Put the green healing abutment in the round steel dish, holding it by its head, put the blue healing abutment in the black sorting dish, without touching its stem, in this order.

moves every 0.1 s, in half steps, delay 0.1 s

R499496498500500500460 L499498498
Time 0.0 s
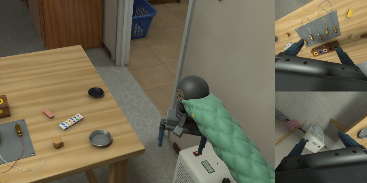C538 R549695435500600500401500517110e601663322 L377669454500600500401500517110e263625398

R489498505500502500460
R473502517500504500460
R451508531500508500500
R432510546500512500461e463516576
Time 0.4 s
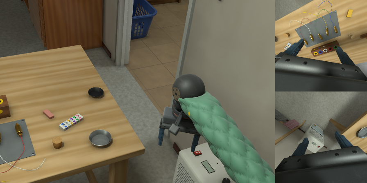C538 R545696438500600500402500519078e600665325 L377669453500600500401500517110e263625398

R420512556502516499500e458510586 L496498498
R416512561502516499500e449516592
R408514561500516500500e437530595
R413512560500516500500e435524591 L501496497
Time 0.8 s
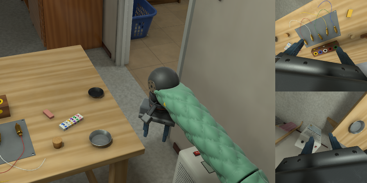C538 R528700450500600500405500530050e592668340 L377669454500600500401500517110e263625398

R411514561502516499500e441500590 L501496497
R413514560503516501500e439498586
R413514560501518502500
R413516560500520500500
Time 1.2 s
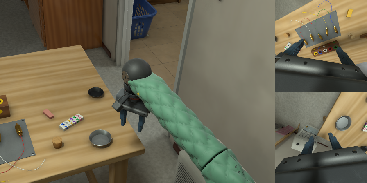C538 R512703462500600500408500540050e580669358 L377669454500600500401500517110e263625398

R416516561502518499500
R414518559503518501500
R416518558503518501500
R418518557500514500500
